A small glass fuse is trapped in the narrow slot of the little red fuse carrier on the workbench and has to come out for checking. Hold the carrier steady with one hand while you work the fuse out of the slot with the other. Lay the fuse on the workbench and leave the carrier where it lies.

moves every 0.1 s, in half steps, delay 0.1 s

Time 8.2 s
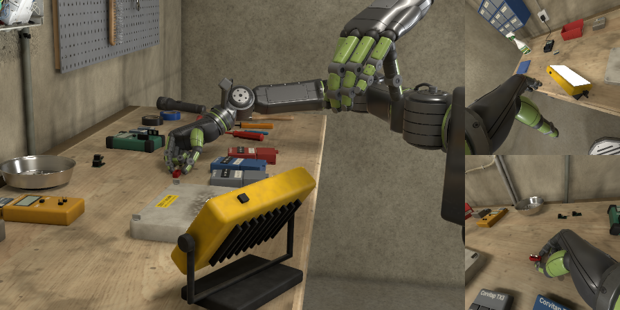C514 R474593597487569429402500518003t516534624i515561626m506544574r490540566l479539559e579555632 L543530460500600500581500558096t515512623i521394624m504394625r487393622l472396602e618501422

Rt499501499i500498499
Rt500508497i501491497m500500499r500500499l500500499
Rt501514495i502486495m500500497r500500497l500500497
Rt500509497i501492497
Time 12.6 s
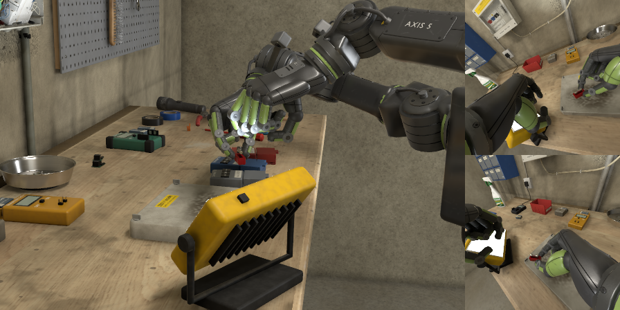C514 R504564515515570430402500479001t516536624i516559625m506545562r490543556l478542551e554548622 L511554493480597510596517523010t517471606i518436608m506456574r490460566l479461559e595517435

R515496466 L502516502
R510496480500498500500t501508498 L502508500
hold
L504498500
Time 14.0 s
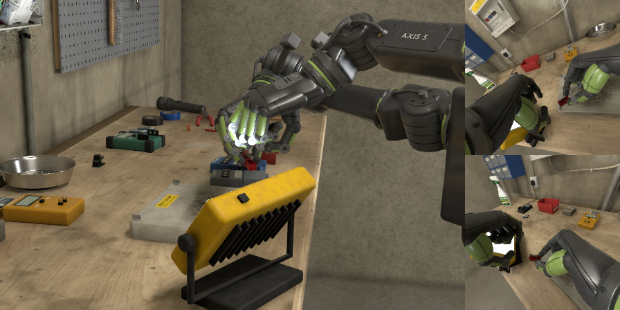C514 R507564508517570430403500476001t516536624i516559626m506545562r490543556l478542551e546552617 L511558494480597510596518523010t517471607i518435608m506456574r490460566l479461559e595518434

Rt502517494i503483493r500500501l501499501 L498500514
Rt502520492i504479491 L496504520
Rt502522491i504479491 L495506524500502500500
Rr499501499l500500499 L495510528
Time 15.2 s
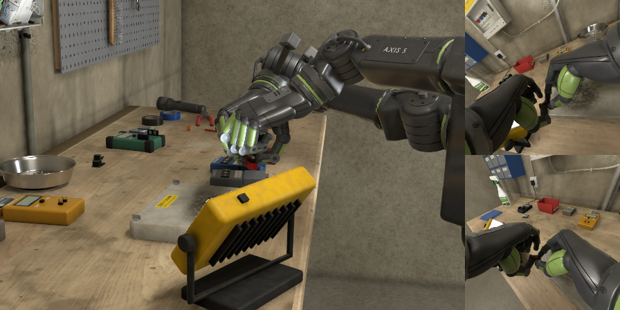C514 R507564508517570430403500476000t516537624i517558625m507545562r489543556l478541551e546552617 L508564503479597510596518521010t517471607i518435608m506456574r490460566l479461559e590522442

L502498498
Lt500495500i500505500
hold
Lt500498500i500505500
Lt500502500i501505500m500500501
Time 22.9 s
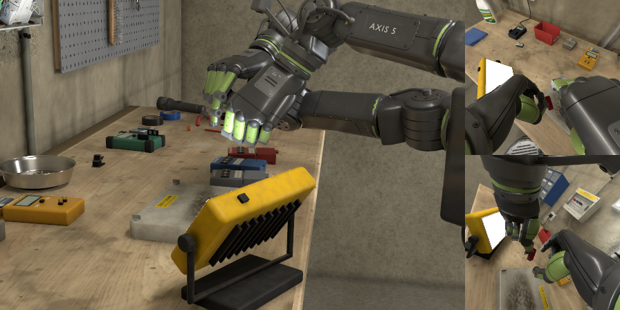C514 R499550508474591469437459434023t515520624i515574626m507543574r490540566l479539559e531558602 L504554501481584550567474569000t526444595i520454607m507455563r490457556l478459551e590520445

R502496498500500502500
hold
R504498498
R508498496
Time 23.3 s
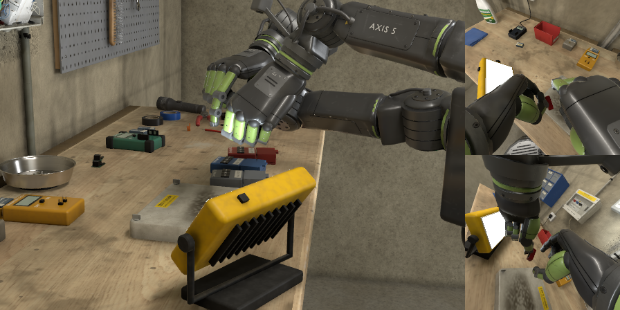C514 R499550507473591469438459433023t515520624i515574626m507543574r490540566l479539559e531558602 L504554501481584550567474569000t526444595i520454607m507455563r490457556l478459551e590520445

R512498492
R514496488
R514496488
R514498488
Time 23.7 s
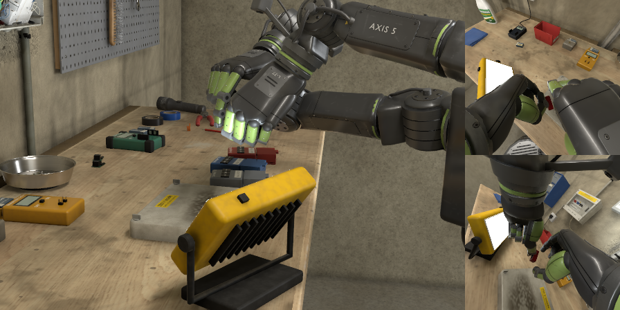C514 R501550506473591469438459434023t515520624i515574626m507543574r490540566l479539559e530559600 L504554501481584550567474569000t526444595i520454607m507455563r490457556l478459551e590520445

R514498490
R510498494
R506498496
R506498496
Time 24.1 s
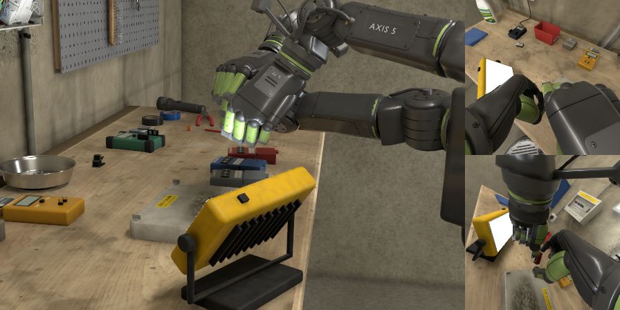C514 R503550504473591469438459434023t515520624i515574626m507543574r490540566l479539559e528559598 L504554501481584550567474570000t526444595i520454607m507455563r490457556l478459551e590520445

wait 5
R502496500
hold
hold
Rt500502500i500496499
Rt500504500i500494499
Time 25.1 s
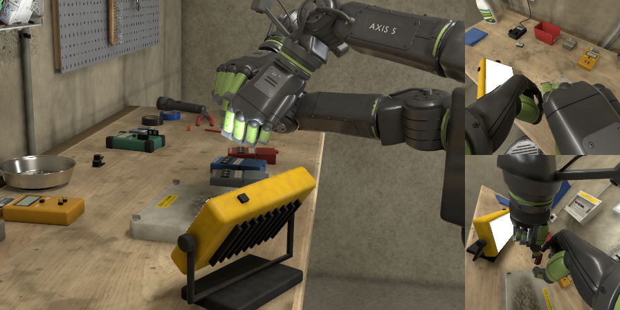C514 R503550504473591469438459434023t515520624i515574626m507543574r490540566l479539559e528559598 L504554501481584550567474569000t526444595i520454607m507455563r490457556l478459551e590520445

Ri500494500
Rt500504500
Rt500503500i500496500
Rt500503500i500494500 Lt494501504i503513488
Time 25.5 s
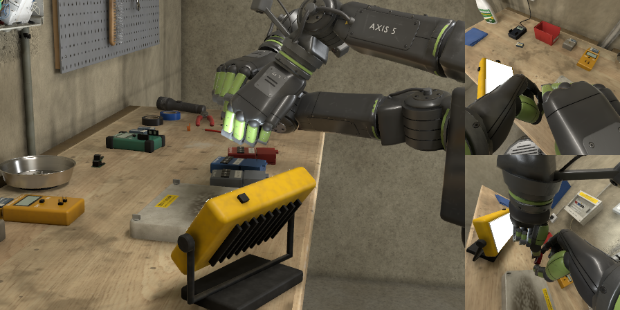C514 R503550504473591469438459434016t515525624i515568626m507543574r490540566l479539559e528559598 L504554501481584550567474569000t526444595i520454607m507455563r490457556l478459551e590520445

Rt500501500i500498500
Rt500505499i501494498m500500499r500500499l500500499
Rt501510498i502490497m500500497r500500497l500500497
Rt501513497i502488496
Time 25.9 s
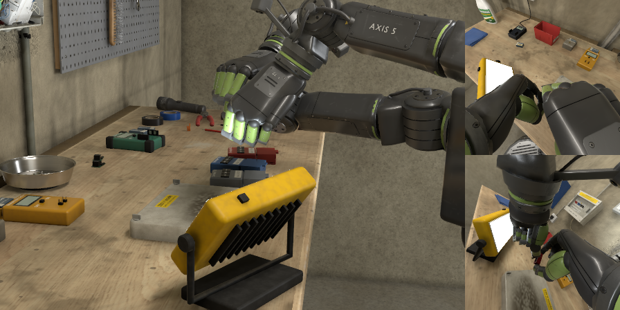C514 R503550504473591469438459434014t515525624i515566625m507543573r490540566l479539559e528559598 L504554501481584550567474569000t526444595i520454607m507455563r490457556l478459551e590520445

Rm500500497r500500497l501500497 Lr500500499
Rt501513497i501488497m500500497r500500497l501501498 Lt494505507i503509492m500499499l500499499
Rm500500497l501501498 Ll500499500
Rm500500497r500500497l500500498 Lt494502505i503512489
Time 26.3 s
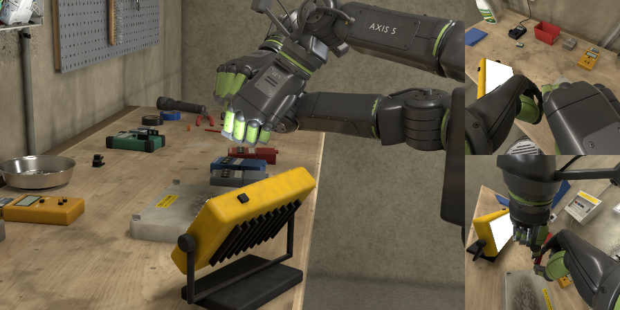C514 R503550504473591469438459434014t515526624i515565625m507544569r491540562l479540555e528559598 L504554501481584550567474569000t526444595i520454607m507455562r490457556l478458550e590520445

Lt494504506i503510491
Rm500500497r500500497l500500498 Lt493506507i502508493
R504498500 Li502509492
R504502500m500500497r499501498l500501498 Lt493505507
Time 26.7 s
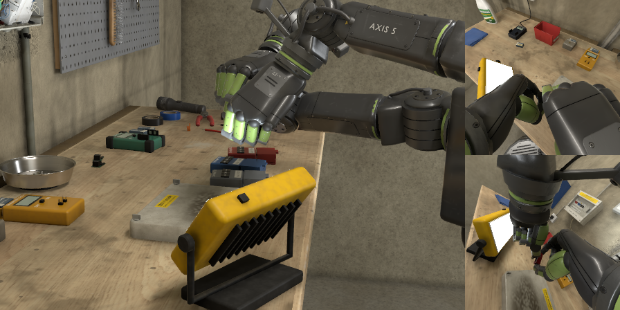C514 R503550504473591469438459434014t515526624i515565625m507544566r491540558l479540553e528559598 L504554501481584550567474570000t526445595i520454607m507454562r490457556l478458551e590520445

R504504500
R504504500 Lt492515511i499495500m500501502r500501502l501501502
R502508502m500501499r500501499l500501499 Lm500502506r500502505l501502504
R500512504 Li500497500m500502508r500502506l501502506
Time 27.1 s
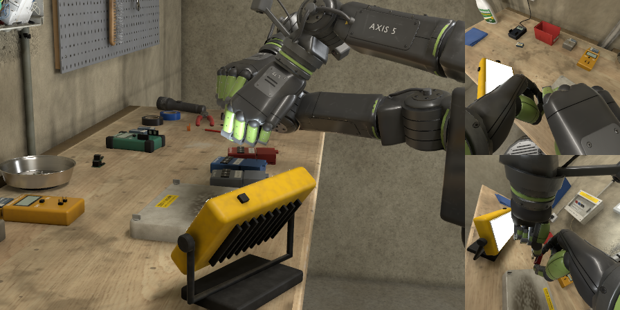C514 R503551504473591469438459433014t515526624i515565625m507544563r490541557l478541551e529559599 L504554501481584550567474569000t524446596i519451609m507455563r490457557l478458552e590520445

R496512506 Lt496503505i503511490l501501504
R492512506r500502499 Lt500493499i505520482m500500499r500500499l500500499
R488512510 Lt500491497i506524478
R484512512 Lt499497502i504516486m500500497r500500497
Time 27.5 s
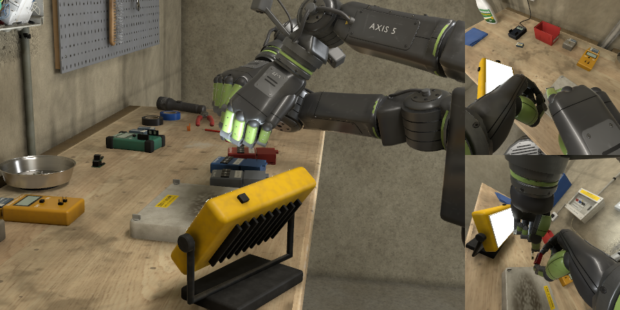C514 R501555506473591469438459433014t515526624i515565625m507545563r490542556l478542551e531559602 L504554501481584550567474569000t521447596i519450609m507457568r490459560l478460555e590520445

R482508514 Lt498509509i501503496m500500497r500499497l501499498
R480506516 Lt498509509m500500497l501499498
R484502514 Lt498509510i501502497m500500497r500499497l500499498
R492502508 Lt498509509m500500497l500499498
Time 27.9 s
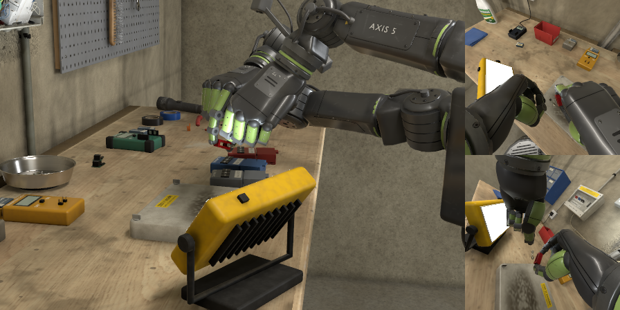C514 R497557509473591469438459433014t515526624i515565625m507545563r490543556l478542551e535559606 L504554501481584550567474569000t520447596i520450609m507456564r490458557l479459552e590520445

Lt498511510i500501498m500499498r500499498
R502498500 Lm499499502r500500502l500501501
Lm499500505r500501504l501502504
Lt498510509m500500506r500501505
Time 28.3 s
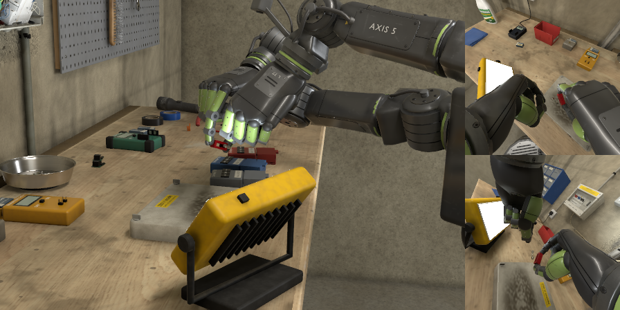C514 R496557510473591469438459433014t515526624i515565625m507545563r490543556l478542551e536558608 L504554501481584550567474569000t520448597i519449610m506456564r490458557l478459552e590520445

Lr500501504l501501503
Lm500500503l500500502
hold
hold
hold
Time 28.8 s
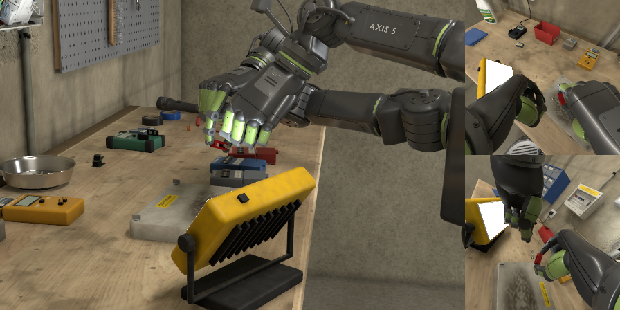C514 R496557510473591469438459433014t515526624i515565625m507545563r490543556l478542551e536558608 L504554501481584550567474569000t520448597i519449610m506456570r490459562l479460556e590520445

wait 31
Rt500513496
hold
hold
hold
hold
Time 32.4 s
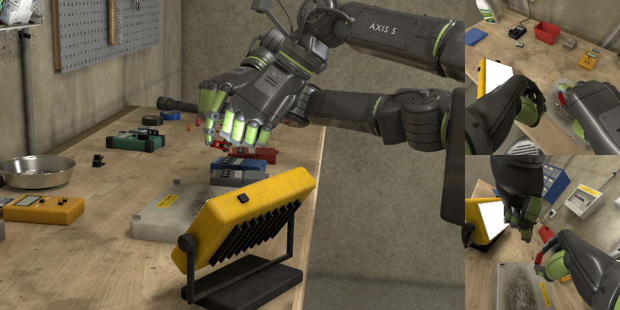C514 R496557510473591469438459433014t514526624i515565625m507545563r490543556l478542551e536558608 L504554501481584550567474569000t520448597i519449610m506456570r490459562l479460556e590520445

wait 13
Rt502513497
hold
hold
hold
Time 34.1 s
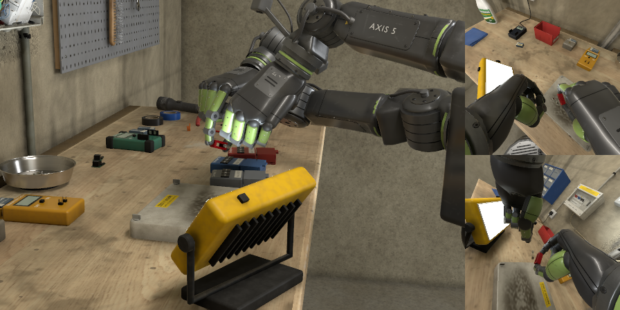C514 R496557510473591469438459433014t515526624i515565625m507545563r490543556l478542551e536558608 L504554501481584550567474569000t520448597i519449610m506456570r490459562l479460556e590520445

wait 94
Rt503513497
hold
hold
hold
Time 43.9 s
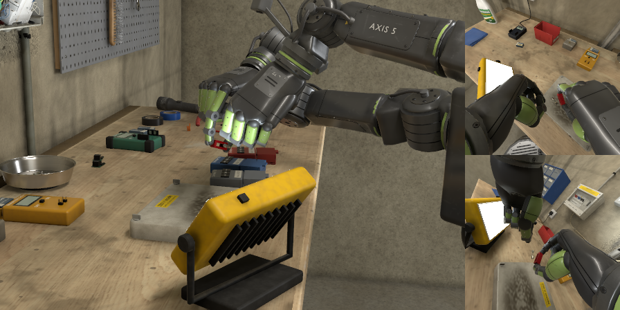C514 R496557510473591469438459433014t516526624i515565625m507545563r490543556l478542551e536558608 L504554501481584550567474569000t520448597i519449610m506456570r490459562l479460556e590520445

hold
hold
Rt500513497
hold
hold
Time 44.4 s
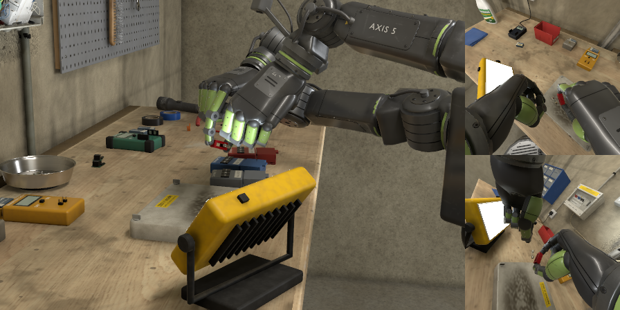C514 R496557510473591469438459433014t516526624i515565625m507545563r490543556l478542551e536558608 L504554501481584550567474569000t520448597i519449610m506456570r490459562l479460556e590520445

hold
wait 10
Rt499513497
hold
hold
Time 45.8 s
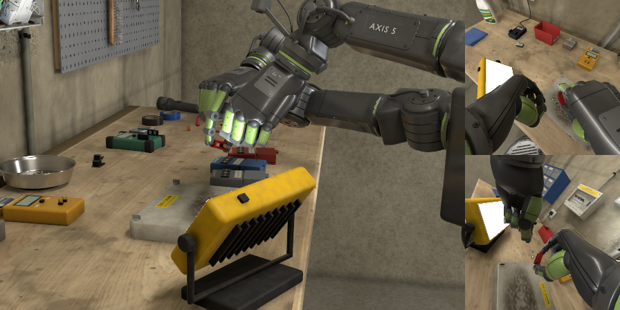C514 R496557510473591469438459433014t515526624i515565625m507545563r490543556l478542551e536558608 L504554501481584550567474569000t520448597i519449610m506456570r490459562l479460556e590520445

hold
hold
hold
R502494500e504492504 L502494500
R502482500e504480504 L502482500e498486506
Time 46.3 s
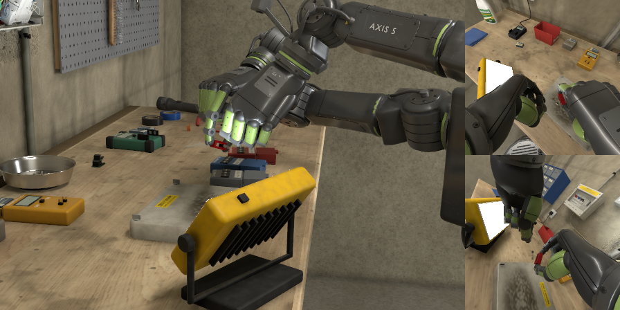C514 R496557510473591469438459433014t514526624i515565625m507545563r490543556l478542551e536558608 L504554501481584550567474569000t520448597i519449610m506456570r490459562l479460556e590520445

R502466500e504466504 L504466500e498470506
R504452498t502513497e500460500 L504454500e500458506
R504446498e498458498 L504446498e500454508
R504452498e500460500 L504452498e498460508
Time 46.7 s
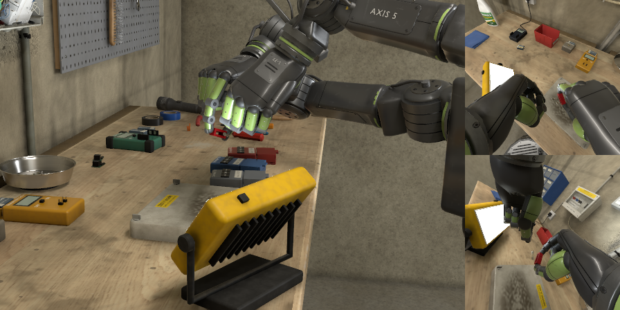C514 R496551510473591469438459433014t514526624i515565625m507545563r490543556l478542551e536552607 L504548501481584550567474569000t520448597i519449610m506456570r490459562l479460556e590514445

R504460500e502462502 L504460500e498464506
R504470500e506462508 L504470502e496468502
Re510472510 Le496480500
hold
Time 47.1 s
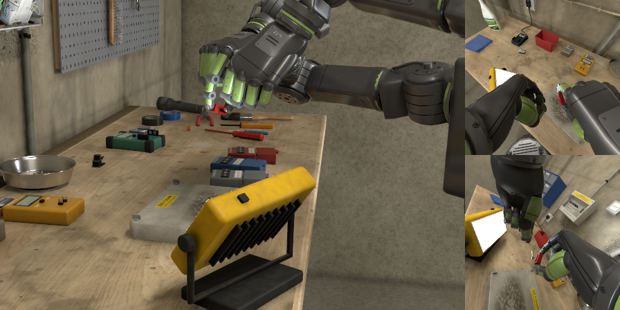C514 R496543510473591469438459433014t514526624i515565625m507545563r490543556l478542551e535544607 L504539501481584550567474570000t520448597i519449610m506456570r490459562l479460556e590506445

hold
hold
hold
hold
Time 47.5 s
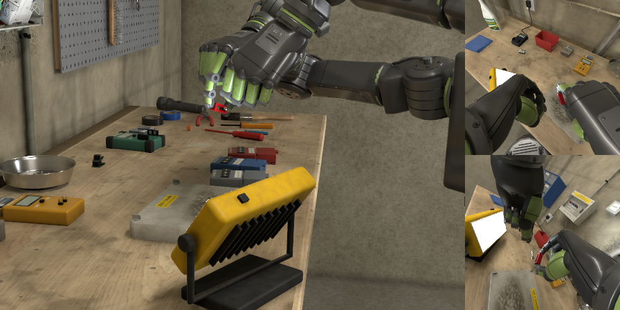C514 R496543510473591469438459433014t514526624i515565625m507545563r490543556l478542551e536543608 L504539501481584550567474569000t520448597i519449610m506456570r490459562l479460556e590505445

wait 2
R502498498500498494500 L500500498498504502500
R500502500498496488500t503520494i503482494r500500501l500500501 L498502496494508506500t498511509i500499497m500500501r500500501
R498506500498492482500t504525492i504477492 L496504494490512508500t498516510i499493498m500500502r500500502l500500502
R500510500498490478500i504476491 L496506494488516512500t498519510i499488498m500500502
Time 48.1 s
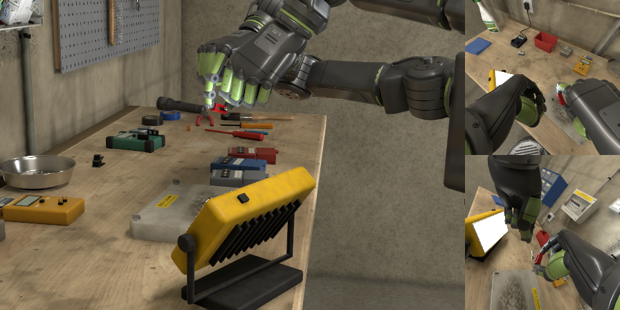C514 R496543510478592468437461433014t515527624i515565625m507545563r490543556l478542551e536543608 L504540501481585549569476568000t520449597i519449610m506456570r490459562l479460556e590506445

R498514498499488472500t503526491r499500499 L494508494486520514500t499519508i499489498m500500502r500500502
R496516498499486468500l500500499 L494510494484524516500t499511503m500500502r500500502l500500502
R496516500499486466500 L494512494484524518500m500500502
R498518500499486466500 L494512494484524518500t500502500m500500502r500501501
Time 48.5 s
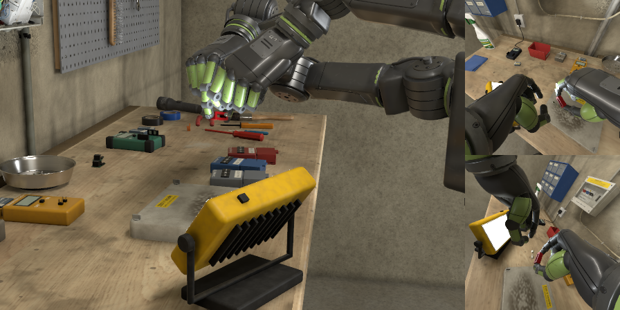C514 R495547510500594466436474428013t516527624i515565625m507545563r490543556l478542551e534544606 L502542499479588543580490559008t518469606i518436608m506456572r490459564l478460558e590507442

R498518500497486466500 L494512496482524516500r500501501l501501501
R498516498497486466500 L494514496482524516500l501501500
R498518498499486466500 L494514496484524518500
R498518498499486468500 L496514496484524518500
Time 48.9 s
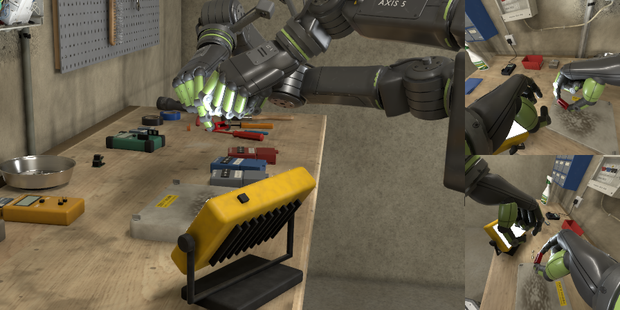C514 R495551510528590465439488421013t516527624i515565625m507545563r489543556l478542551e531547602 L500545498475590535590508543010t517471606i518435608m506456574r490460566l479461560e590508438

R498520498499486468500 L498516500484524516500e496524484
R498520498499486466500 L498516500484524516500e494528484
R496520498497486466500 L498516502484524518500e494532484
R496520498497486466500 L500516502482524518500e494536484
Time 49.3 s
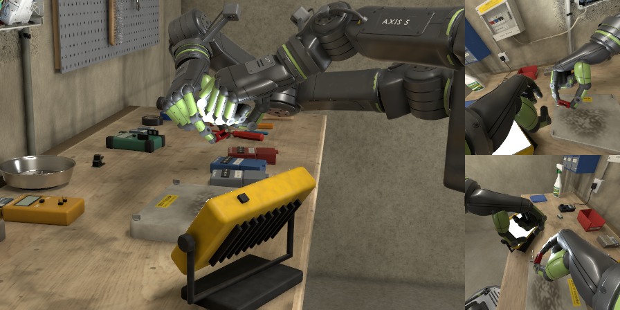C514 R495555510553579469447502415013t516527624i515565625m507545563r489543556l478542550e527551595 L498549497470591528594523525010t517471606i518435608m506456574r490460566l479461559e590513434

R498520498499484466500 L502518504482524516500
R500520498499484468500 L502516504484522516500
R500518498499486470500 L504516506486522516500e498530486
R500516498499488472500 L506514506486520514500e496540486
